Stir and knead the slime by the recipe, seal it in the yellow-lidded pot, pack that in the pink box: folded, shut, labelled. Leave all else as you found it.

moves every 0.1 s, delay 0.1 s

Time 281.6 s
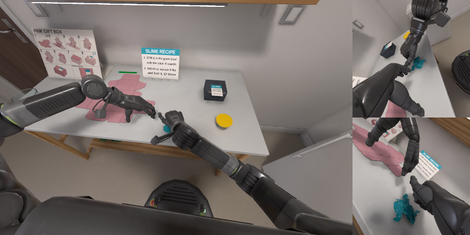C555 R492625327490595529471469591000t554600578i523546556m505545553r488542547l471544550e571621262 L455613326500600500403500477096t515512623i521394624m504394625r487393622l472395602e372563275 E507550

R548473489e538490494
R549475489e539489493
R535482492e529491494
R516492496
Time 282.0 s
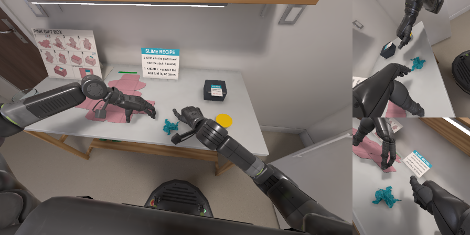C555 R511614323490595530471469590000t554600578i523546556m505545553r488542547l471544550e586617259 L455613326500600500403500477096t515512623i521394624m504394625r487393622l472395602e371563275 E507550

hold
hold
R500499500
L501499499
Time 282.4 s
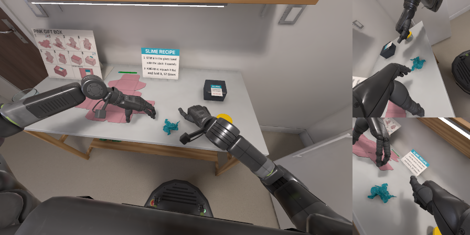C555 R513614323490595529471469591000t554600578i523546556m505545553r488542547l471544550e587616259 L455614326500600500403500477096t515512623i521394624m504394625r487393622l472395602e371563274 E507550

hold
R502499500 L502499499
L502499499
hold
hold
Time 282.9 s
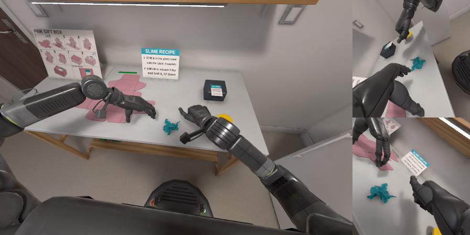C555 R513613323490595529471469591000t554600578i523546556m505545553r488542547l471544550e587616259 L455614326500600500403500477096t515512623i521394624m504394625r487393622l472395602e371563275 E507550

R520500497 L526502499500505500500
R538500494 L551504498499510499500
R549500493 L564505498499512500500e537514546
R545500494 L561506499500511500500e539511542
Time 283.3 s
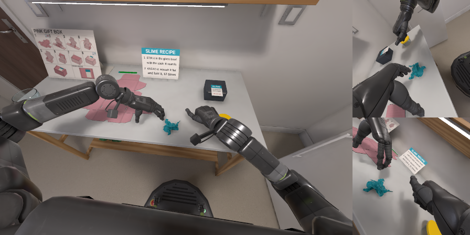C555 R525614321490595529471469591000t554600578i523546556m505545553r488542547l471544550e598613252 L471615326500600499401500488096t515512623i521394624m504394625r487393622l472395602e381567287 E507550

R528499496 L552511498501509500500
L539517498501507500500
L522524498500504499500
L508528499500502499500
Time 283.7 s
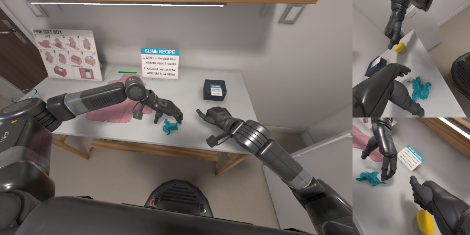C555 R532613320490595529471469591000t554600578i523546556m505545553r488542547l471544550e604610247 L488622325500600499400500498096t515512623i521394624m504394625r487393622l472395602e393572297 E507550

L500520499
R500499499501500500500
hold
hold
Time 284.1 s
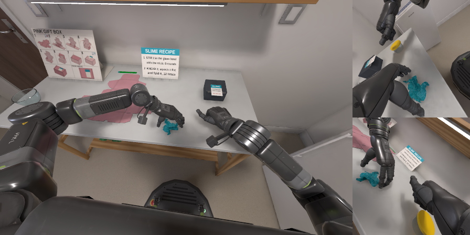C555 R532613320490595530471469590000t554600578i523546556m505545553r488542547l471544550e604610247 L488627325500600500400500499096t515512623i521394624m504394625r487393622l472395602e393575297 E507550

hold
hold
R500500499 L500499500
R499500499 L499499500
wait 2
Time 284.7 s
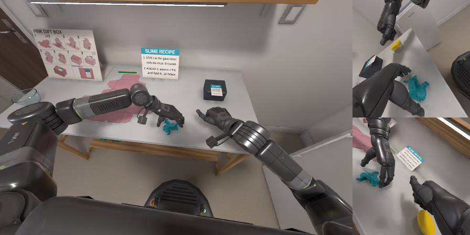C555 R531614320490595530471469590000t554600578i523546556m505545553r488542547l471544550e604610247 L488627326500600500400500499096t515512623i521394624m504394625r487393622l472395602e393575297 E507550

hold
L500505500t500496501i500504501m500505500r500505500l500504502
L500509500t500490501i500510501m500510500r500511500l500508504
L500508499501499500500t500488501i500510501m500513500r500512500
Lt500486500i500510500m500513500r500511500
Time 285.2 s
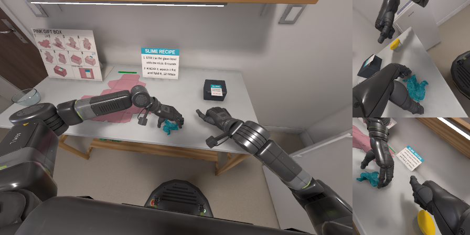C555 R531614320490595530471469590000t554600578i523546556m505545553r488542547l471544550e604610247 L488630326500600500400500498086t515504624i521403625m504403625r487403622l472402605e393576296 E507550

L500499500t500487500i500511500m500513500r500512500
L500498501t500486500i500512500m500512500r500512500l501503501
L501499502t500486500i500513500m500512500r500512500l501507503
L500499502t500487500i500512500m500512500r500512500l501512503
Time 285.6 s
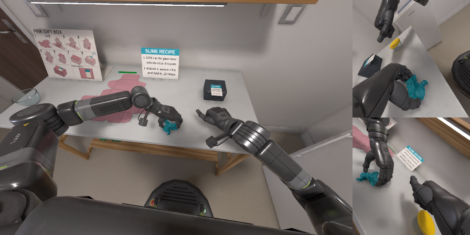C555 R531614320490595530471469590000t554600578i523546556m505545553r488542547l471544550e604610247 L488630326500600500400500498055t515488624i521416625m504418625r487417622l473406607e393576296 E507550

L500499502t500499500i500504500m500503500r500505500l500515502
L500499502t501491499i500505500m500502500r500504500l500514501
L501499502t502480496i500510499m500504499r500503500l500509500
L500499502t502471493i500515497m500508498
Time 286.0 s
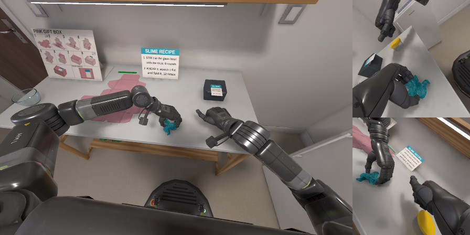C555 R531614320490595530471469590000t554600578i523546556m505545553r488542547l471544550e604610247 L488630327500600500400500498038t516477623i521425625m504423625r488425622l473423609e394576297 E507550

L500499502t502475493i499514497m500509498r500505500l500504500
Lt501485496i499511498m500508499r500506500l500506500
L501499501t500499501i500505500r500507500l500507500
L501499502t499506503i500501501m500503501r500506500l500507500
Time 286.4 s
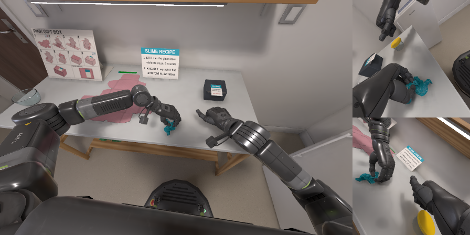C555 R531614320490595530471469590000t554600578i523546556m505545553r488542547l471544550e604610247 L488630328500600500400500498007t517457619i520437623m504433623r488431622l473429609e394576297 E507550

L500500502t499507503m500502501r500506500l500506500
L500500502t499507503i500499501
L500500502t499506502r500503500l500503500
L500500502t499506502r500502500l500502500
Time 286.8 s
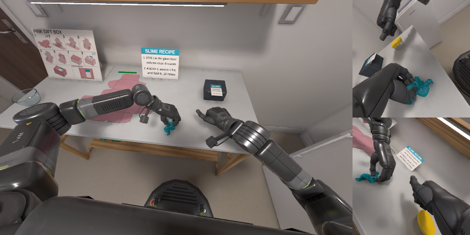C555 R531614320490595530471469590000t554600578i523546556m505545553r488542547l471544550e604610247 L488630329500600500400500498014t516464622i521435625m504434624r488437622l473435609e395576297 E507550

Lr500502500l500502500
Lt499504501
Lt499504501i500499500m500501501
hold
Lt499504501m500500501
Lt499513503i500490503m500490502r499489502l498490501
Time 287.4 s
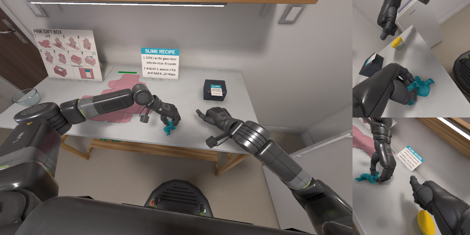C555 R531614320490595530471469590000t554600578i523546556m505545553r488542547l471544550e604610247 L488630330500600500400500498018t516468623i521434625m504435625r488439622l473437609e395576298 E507550

Lt499530503i500475503m500473502r500476503l498476500
Lt500538501i500463499m500466501r500461501l499464495
Lt500539496i500470496r501471499l498471493
Lt500532493m500481497r501482498l502485494
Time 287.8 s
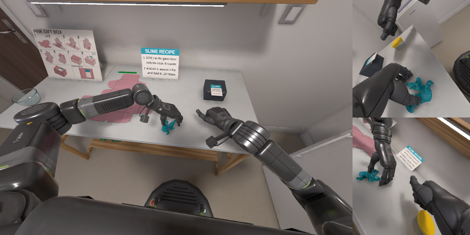C555 R531614320490595530471468590000t554600578i523546556m505545553r488542547l471544550e604610247 L488630330500600501400500498084t515500626i521400626m504403627r487404624l471403606e395576298 E507550

Lt500524492m500491498r500489497l501493496
Lt500510496r500493498
L500495499t500497501
L497478499t500491504
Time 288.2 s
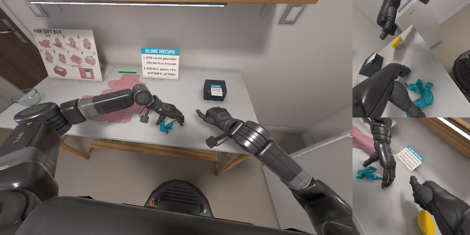C555 R531614320490595530471469590000t554600578i523546556m505545553r488542547l471544550e604610247 L488630329500600500400500498096t515520620i521394624m504394625r488394622l472398604e395576297 E507550

R497500500 L494462500500498500500e492480501
R477506505 L486465501500488500500
R456513510 L478480501499477500500
R443516513 L471490501499471500500
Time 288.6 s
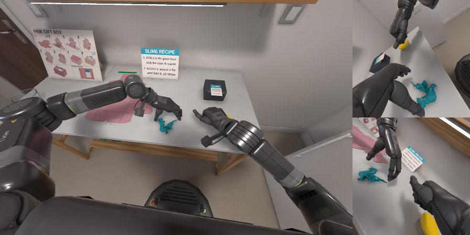C555 R522617322490595530471469590000t554600578i523546556m505545553r488542547l471544550e595615252 L483618330500600500402500481096t515513623i521394624m504394625r488393621l472398604e388569295 E507550

R442515514500500499500e449515526 L469493501500471500500
R442516513e450511523 L469494501500470500500
R443516513 L469494501500470500500
R445517513500499500500 L469494501500470500500
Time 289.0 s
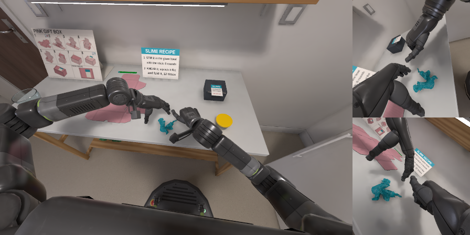C555 R499624328491595529471470591000t554600578i523546556m505545553r488542547l471544550e574620261 L470616331500600500419500442096t515512623i521394624m504394625r488393621l472398604e379566285 E507550

R450519512 L469494501500470501500
R467526507 L469495501500470501500
R485531503 L472495501500472500500
R498528500e502505491 L483496500500482500500
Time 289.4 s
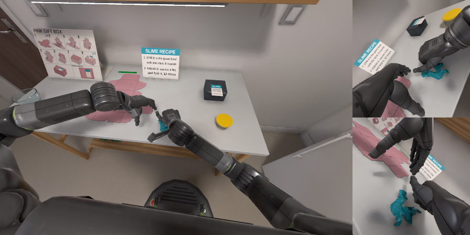C555 R484634332491595529470470590000t554600578i523546556m505545553r488542547l471544550e562623262 L457614331501600500450500414096t515512623i521394624m504394625r488393621l472398604e373564277 E507550

R501520500e504503494
R502515500e503502495
R501512500
R501508499
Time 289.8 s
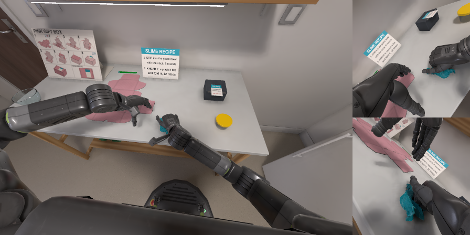C555 R483641332491595530470469590000t554600578i523546556m505544553r488542547l471544550e563624260 L455613332500600500455500411096t515512623i521394624m504394625r488393621l472398604e372564276 E507550

hold
hold
R501502498
R502484498
R505463498
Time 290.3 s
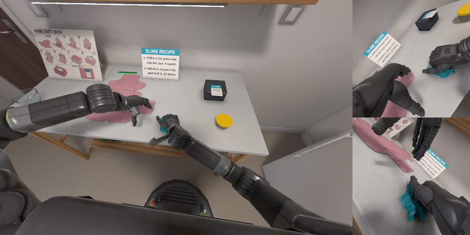C555 R484641332491595529470470590000t554600578i523546556m505545553r488542547l471544550e563623260 L455614332500600500455500411096t515512623i521394624m504394625r488393621l472398604e373564276 E507550

R517454497
R529461494e520491509
R541468492 L501499499
R547471490
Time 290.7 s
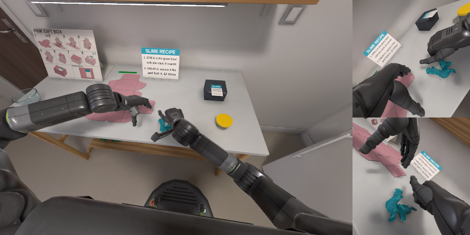C555 R492624330491595529470469590000t554600578i523546556m505545553r488542547l471544550e570620263 L455613332500600500455500411096t515512623i521394624m504394625r488393621l472398604e373564276 E507550

R549474489
R545476490
R530484493
hold
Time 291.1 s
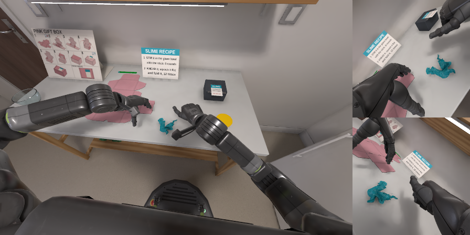C555 R510614326491595530470469590000t554600578i523546556m505545553r488542547l471544550e583617261 L455613332500600500455500411096t515512623i521394624m504394625r488393621l472398604e372564276 E507550

hold
hold
R519499498 L510500500500512500500t500502499i500498499m500498499r500498499l500496498
R538499496e535491482 L521501500500525500500
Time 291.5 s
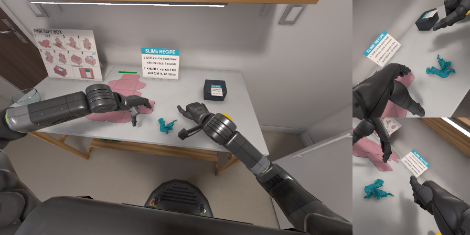C555 R512614326491595529470469590000t554600578i523546556m505545553r488542547l471544550e586617259 L455614331500600500454500411096t515512623i521394624m504394625r488393621l472398604e373564276 E507550

R548499495500501501500e544487475 L526502500500531500500l500496498
R544499495 L526502500500531500500
R527499496 L524503500500530500500
R510499498 L524503500500531500500
